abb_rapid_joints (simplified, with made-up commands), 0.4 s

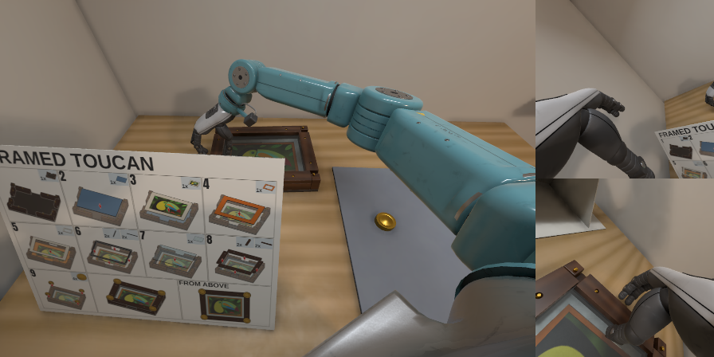R joints 88 27 -75 63 95 -61 -36, 650 -124 49, 1 -1 -100, 42 91 0, 47, tips 15 16 125, 24 78 126, 6 78 125. L joints 22 139 51 116 118 -72 59, 387 190 483, 31 0 -95, -95 0 -31, 96, tips 15 12 123, 21 -106 124, 4 -106 125. Torso joints 209. Base. Head -28 49. Camera 180 -36 459, 58 -31 -75, -47 -88 0
T_ROB_R: MoveAbsJ [88.3,27.4,-74.8,63.1,95.4,-60.6,-36.5], v10, fine, tool0;
T_ROB_R: g_MoveTo 47.4;
T_ROB_R: Set_thumb [14.8,15.7,124.5];
T_ROB_R: Set_index [23.6,78.3,125.7];
T_ROB_R: Set_middle [6.5,77.9,125.5];
T_ROB_L: MoveAbsJ [22.2,138.9,51.0,115.8,117.5,-72.0,58.6], v10, fine, tool0;
T_ROB_L: g_MoveTo 96.0;
T_ROB_L: Set_thumb [15.2,12.0,123.1];
T_ROB_L: Set_index [21.2,-105.6,124.2];
T_ROB_L: Set_middle [4.1,-106.2,125.3];
Set_torso [208.7];
Set_base [0.0,0.0,0.0];
Set_head [-27.9,49.0];

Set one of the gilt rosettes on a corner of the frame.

T_ROB_R: MoveAbsJ [88.5,27.5,-74.7,63.3,95.4,-60.8,-36.3], v10, fine, tool0;
T_ROB_R: g_MoveTo 51.7;
T_ROB_R: Set_thumb [14.8,13.9,124.5];
T_ROB_R: Set_index [23.6,80.5,125.4];
T_ROB_R: Set_middle [6.4,80.2,125.4];
Set_base [-0.2,0.0,0.0];
